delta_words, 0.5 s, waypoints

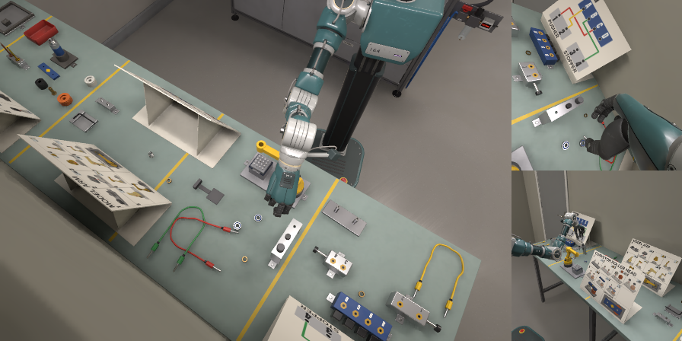R 75 839 328, -17 98 7, -15 4 -99, 38, tips 15 20 125, 24 73 126, 6 73 125, -10 40 66, -22 39 60. Base. Camera 1076, 0 89 45, 100 0 0

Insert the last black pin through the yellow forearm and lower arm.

R right 14 down 29 near 62 tipnear 1 ccw 20 tipright 6t500500500r500500500l500500500 B500500500
